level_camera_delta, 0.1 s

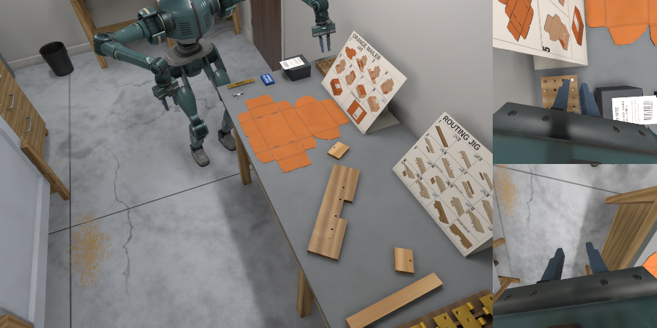R -437 1028 1261, -1 100 0, 74 0 68, 41. L 320 1014 1604, 14 92 -37, -99 14 -4, 20. Base. Camera 1176, -6 76 65, 100 8 0

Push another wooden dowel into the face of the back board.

R500500500 L548514511492483504500 B500500500
